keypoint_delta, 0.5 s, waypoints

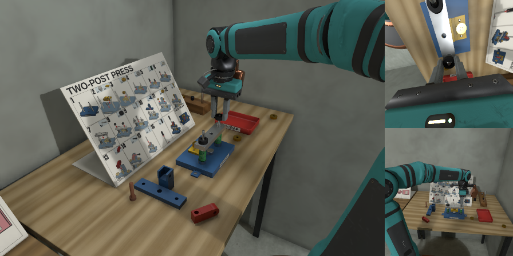R 90 396 752, 0 100 0, -87 0 49, 26. Camera 530, 1 51 86, 100 -1 0

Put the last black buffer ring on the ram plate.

R501527500476500513522500488
